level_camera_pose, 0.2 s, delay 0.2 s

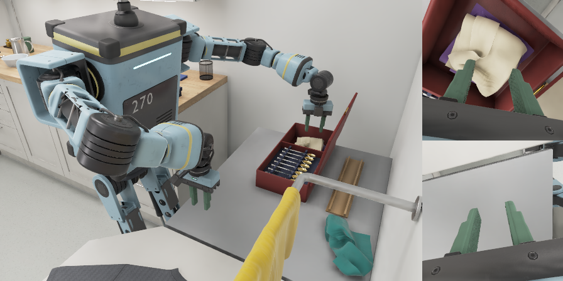R -47 649 738, 1 100 -1, -86 1 51, 34. L 414 643 1182, -1 100 0, 99 1 -16, 47. Base. Camera 750, -1 50 86, 100 2 0
R488662435501600499414501551034 L604661546499600500599501484047 B500500500

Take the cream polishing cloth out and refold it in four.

L604662547499600500591501458044
